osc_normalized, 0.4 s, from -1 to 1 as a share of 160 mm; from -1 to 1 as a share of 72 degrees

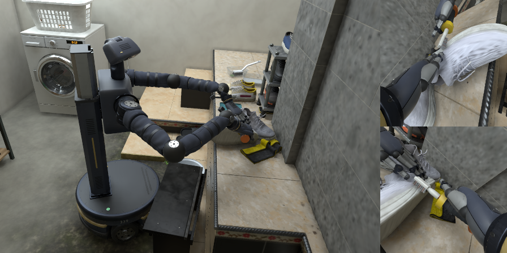R 627 -357 752, 17 11 -98, 99 1 17, 0, tips 65 96 78, 21 43 89, 5 39 84, -11 38 78, -29 43 69. L 658 -170 721, 0 -16 -99, -38 91 -15, 30, tips 55 -104 75, 27 -144 96, 5 -154 102, -18 -145 98, -40 -123 85. Base. Camera -44 -1403 1564, 29 80 -53, 95 -30 6

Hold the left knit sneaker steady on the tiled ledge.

[0.121, -0.012, -0.041, 0.000, -0.011, 0.001, 1.00, 0.000, 0.000, 0.000, 0.000, 0.000, 0.000, 0.000, 0.000, 0.000, 0.000, 0.000, 0.000, 0.000, 0.000, 0.000, 0.000, 0.000, 0.000, 0.000, 0.000, 0.000, 0.69, 0.000, 0.000, 0.000, 0.000, 0.000, 0.000, 0.000, 0.000, 0.000, 0.000, 0.000, 0.000, 0.000, 0.000, 0.000, 0.000, 0.000, 0.000]
